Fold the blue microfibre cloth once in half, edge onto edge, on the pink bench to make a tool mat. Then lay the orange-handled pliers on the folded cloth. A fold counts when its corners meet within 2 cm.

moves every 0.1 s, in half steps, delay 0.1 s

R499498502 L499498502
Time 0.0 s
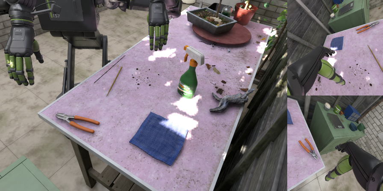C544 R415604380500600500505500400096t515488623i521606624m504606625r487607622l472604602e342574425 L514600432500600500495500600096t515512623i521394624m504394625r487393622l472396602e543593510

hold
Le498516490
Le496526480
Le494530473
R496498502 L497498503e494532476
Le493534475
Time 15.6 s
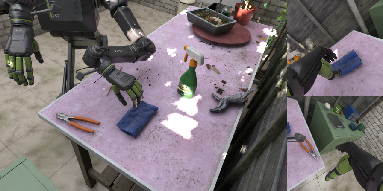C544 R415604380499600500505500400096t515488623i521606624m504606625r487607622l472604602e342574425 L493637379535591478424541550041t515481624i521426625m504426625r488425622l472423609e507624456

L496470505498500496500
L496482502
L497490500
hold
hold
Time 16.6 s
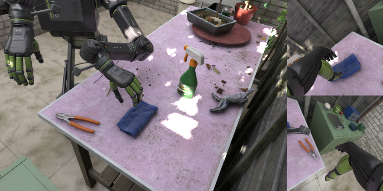C544 R415604380499600500505500400096t515488623i521606624m504606625r487607622l472604602e342574425 L491633374529594481421534551059t515490624i521416625m504416625r488415622l473414610e504621452

L494526452513500525500e473482473
L495520464510500519500
L497510476505500512500
L498504487502500507500
L501500496500500503500
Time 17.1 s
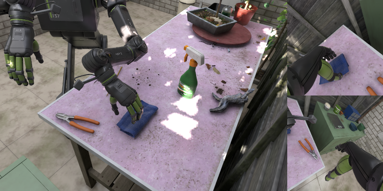C544 R415604380499600500505500400096t515488623i521606624m504606625r487607622l472604602e342574425 L489640363511599493417513554064t515492624i521414625m504414625r488413622l472411609e497618446

hold
L499498502
hold
hold
L499510504498500496500
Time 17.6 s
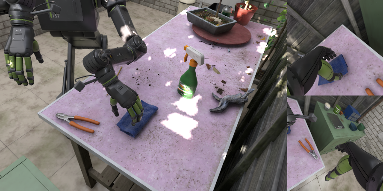C544 R415604380499600500505500400096t515488623i521606624m504606625r487607622l472604602e342574425 L489641363509599493417511554064t515492624i521414625m504414625r488413622l472411609e497618446

L500524506498500493500
L502528504498500493500
L500524503
L500520503498500499500
L499516502
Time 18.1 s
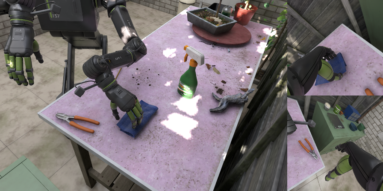C544 R415604380499600500505500400096t515488623i521606624m504606625r487607622l472604602e342574425 L490647363513599492417515554064t515492624i521414625m504414625r488413622l472411609e497621447

L501508498
L504500498500496500500
L505496497
L505496494500496500500
L505496494500494500500
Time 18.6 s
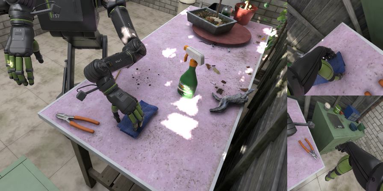C544 R415604380499600500505500400096t515488623i521606624m504606625r487607622l472604602e342574425 L491649362513599492416516553064t515492624i521414625m504414625r488413622l472411609e496621447

L507496495
L505496497498496499500
L504496498
L500488500
L500476500
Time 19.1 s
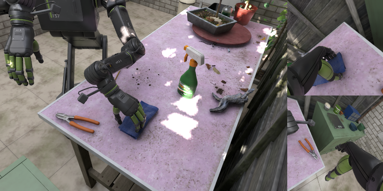C544 R415604380499600500505500400096t515488623i521606624m504606625r487607622l472604602e342574425 L492649361514599492414516549064t515492624i521414625m504414625r488413622l472411609e495620446

L499460502
L497450503
L499452502
L500464503
L499476502
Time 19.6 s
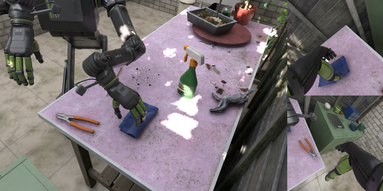C544 R415604380499600500505500400096t515488623i521606624m504606625r487607622l472604602e342574425 L492639361514599492415516549064t515492624i521414625m504414625r488413622l472411609e495617444

L499488502
hold
hold
R499492502 L499492502e501490498
R499480502e500484500 L499478502e501476498
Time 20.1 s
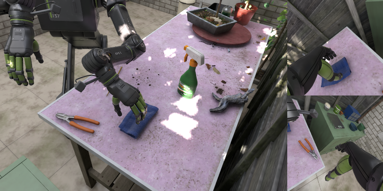C544 R415604380499600500505500400096t515488623i521606624m504606625r487607622l472604602e342574425 L492637360514599492415516549064t515492624i521414625m504414625r488413622l472411609e495615444

R497464503e500468500 L499462502e500462497
R499456504e500460500 L497454503e498456499
R499458502e500460500 L497458503e498460499
R499472502e500472500 L500470503e497472500
R499488502 Le497488497
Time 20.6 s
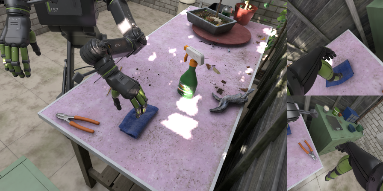C544 R415595380500600500505500400096t515488623i521606624m504606625r487607622l472604602e342566425 L492628361514599492415516549064t515492624i521414625m504414625r488413622l472411609e496606444

hold
hold
hold
hold
R483498504 L490498502502506501500t500506500i500494500m500494500r500495500l500496499
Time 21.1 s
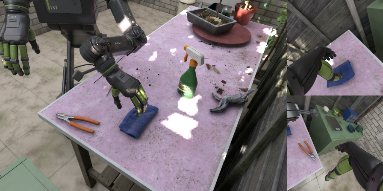C544 R415594380499600500505500400096t515488623i521606624m504606625r487607622l472604602e343564425 L492627361514599492415516549064t515492624i521414625m504414625r488413622l472411609e496605444

R465498507 L480500504502514501500
R445498508 L471502506503524500500i500496500l500496499
R435498507 L461504508504530501500
R444498507 L457506507504534501500
R462498507 L455506506503536503500
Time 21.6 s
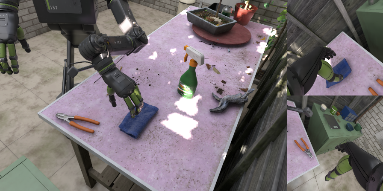C544 R405594381500600500505500400096t515488623i521606624m504606625r487607622l472604602e333565427 L487628361512599492423514563075t515498624i521409625m504408625r488408622l472406608e497607445

R480498504 L455508506505538504500
L457508507506538502500
L455506509504538501500
L455506509503538503500
L454506507505536504500e509500505
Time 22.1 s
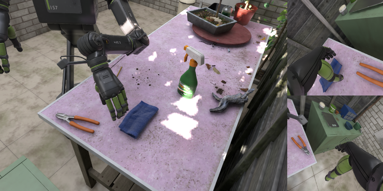C544 R400594381500600500505500400096t515488623i521606624m504606625r487607622l472604602e328566429 L474630363508599493450510586075t515498624i521409625m504408625r488408622l472406608e499610448

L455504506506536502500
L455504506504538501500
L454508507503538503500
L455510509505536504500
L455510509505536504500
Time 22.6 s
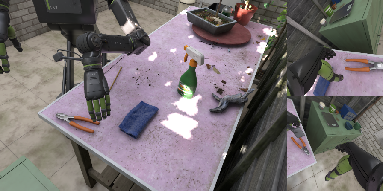C544 R400594381499600500505500400096t515488623i521606624m504606625r487607622l472604602e328566429 L462632365504600495483506598075t515498624i521409625m504408625r488408622l472406608e500611449

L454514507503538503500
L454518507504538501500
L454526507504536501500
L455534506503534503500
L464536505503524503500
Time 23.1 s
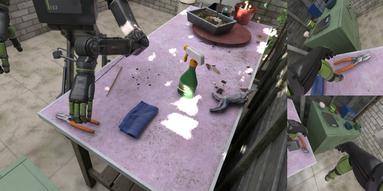C544 R400594381499600500505500400096t515488623i521606624m504606625r487607622l472604602e328566429 L449637367501600498517501598075t515498624i521409625m504408625r488408622l472406608e498612449

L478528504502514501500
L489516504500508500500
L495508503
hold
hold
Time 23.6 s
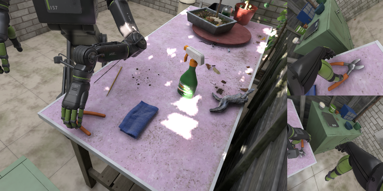C544 R400594381499600500505500400096t515488623i521606624m504606625r487607622l472604602e328566429 L444644367500600500531500595075t515498624i521409625m504408625r488408622l472406608e496614449

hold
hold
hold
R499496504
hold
